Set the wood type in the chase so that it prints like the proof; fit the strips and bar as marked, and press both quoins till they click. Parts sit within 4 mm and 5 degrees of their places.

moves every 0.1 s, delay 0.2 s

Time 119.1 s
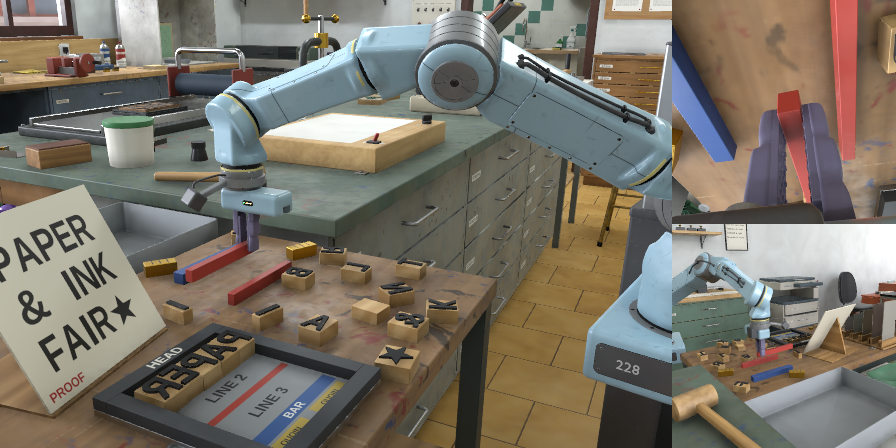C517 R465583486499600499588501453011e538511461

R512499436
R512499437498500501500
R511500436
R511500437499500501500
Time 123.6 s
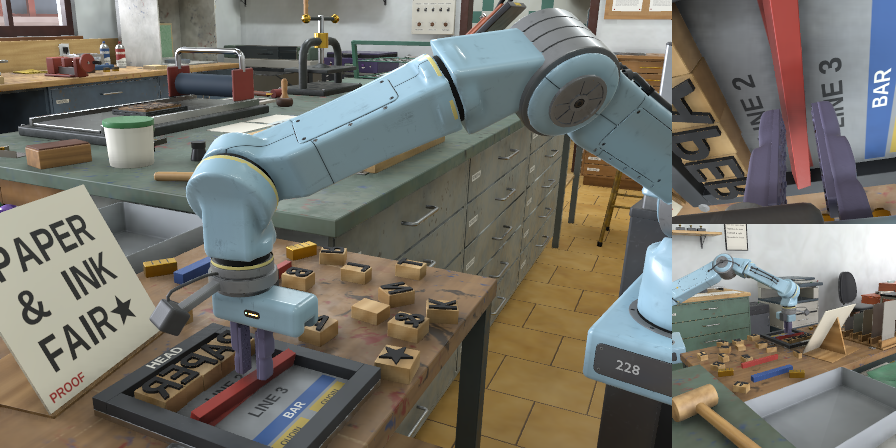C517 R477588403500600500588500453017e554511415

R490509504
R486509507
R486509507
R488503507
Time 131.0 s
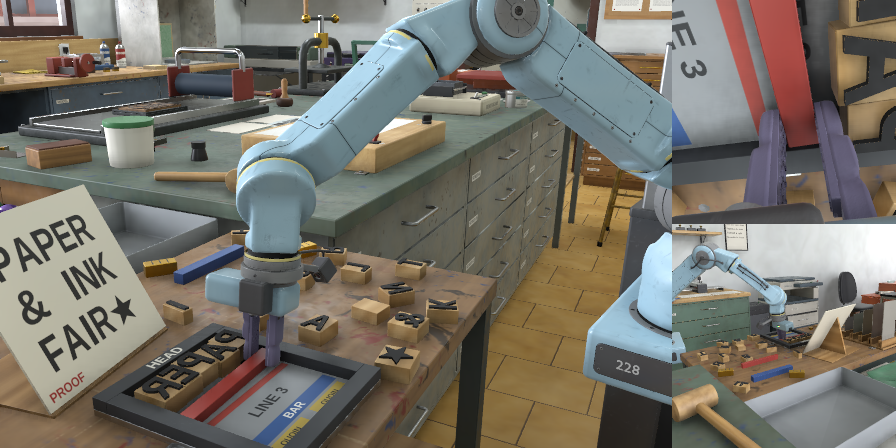C517 R480592418493599488410499543017e547499452

hold
R500497500500500500504e500499504
R500492500
R501485499501501503500
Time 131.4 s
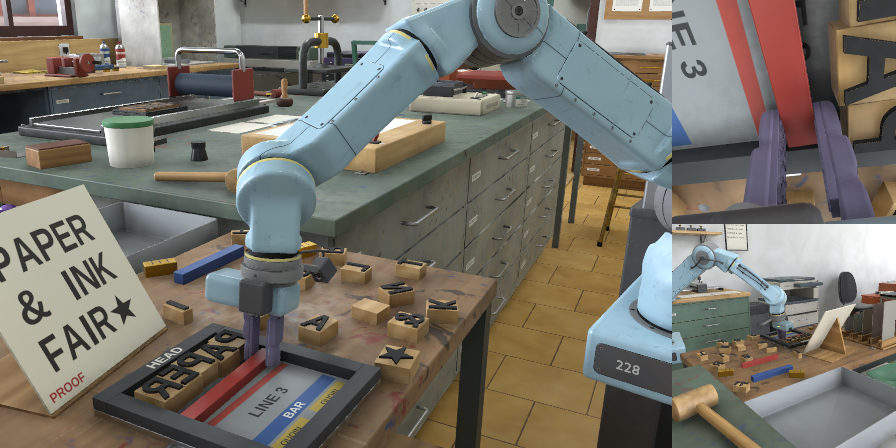C517 R480592418493599488410499543017e547499452

R505481496503501507500
R509482492507503512500
R513489489510507516500
R517493486511509518500e533479456
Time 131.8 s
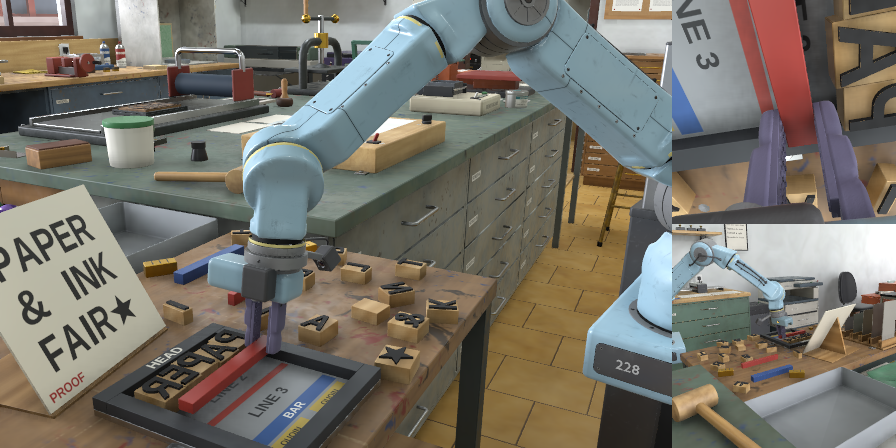C517 R481587417488599490410494544017e550495451

R518495485512510517500e533485454
R517497486512511516500e530493453
R517500485512512516500e529499451
R518501485513512516500e528505450
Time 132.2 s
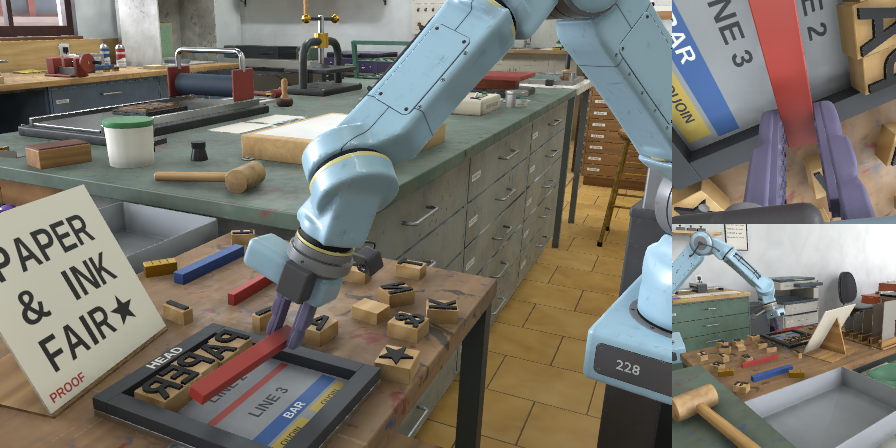C517 R488583412465593508421466551017e564486435

R519502484515512516500e527512448
R518502484517513516500
R518502485518512516500
R517503485520510517500
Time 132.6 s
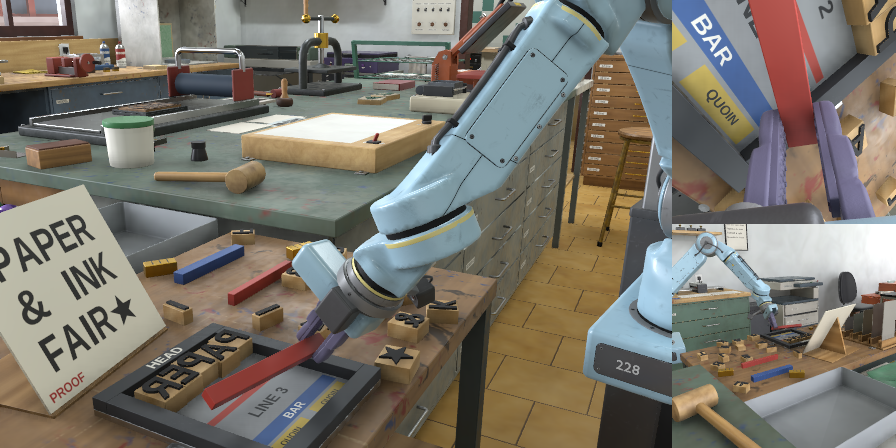C517 R496583405447579531442440555017e576487414

R515504486522509517500
R514505487523507517500
R511506490524505517500
R509506493524503517500
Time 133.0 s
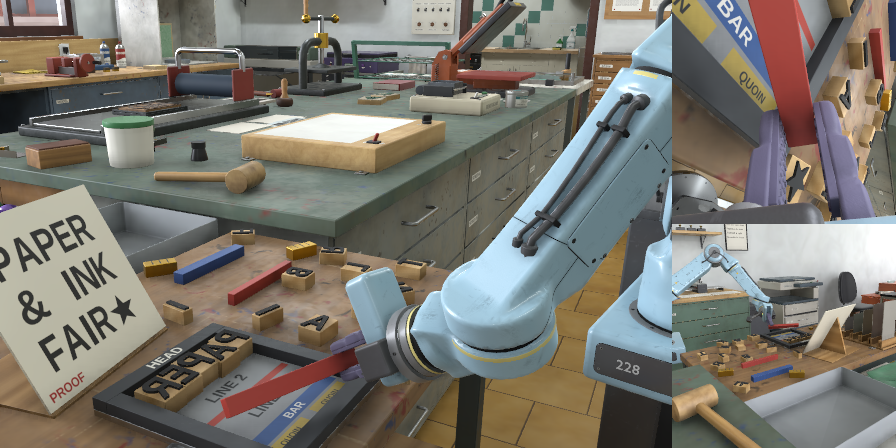C517 R503584399438552559468415542017e588501392

R506506495522501515500
R504504497518500512500
R502503499512500508500
R501502499507500505500
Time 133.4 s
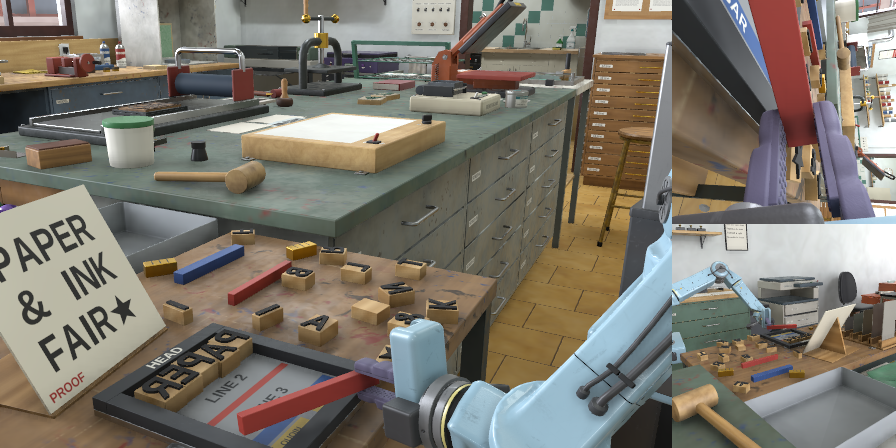C517 R507586395433514573492401511017e597523375

R500501500
hold
hold
R500503500
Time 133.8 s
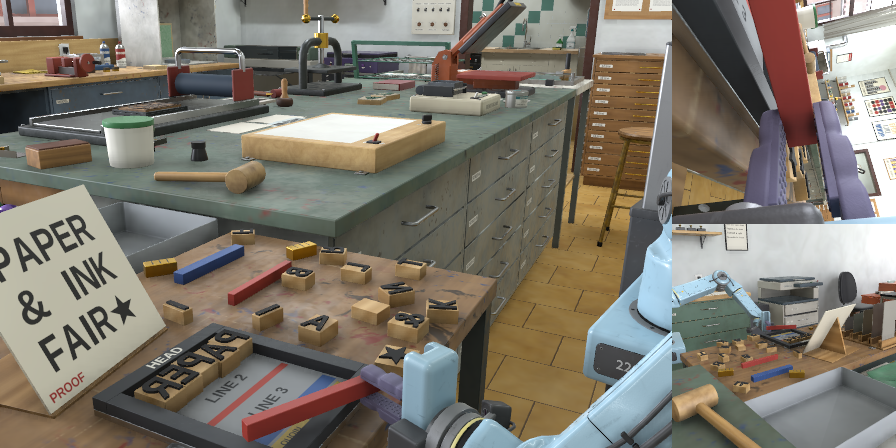C517 R508587394433499574501400499017e599532371

R499505501
R499505501501501500500
R500504500501501500510
R500502500500500500500
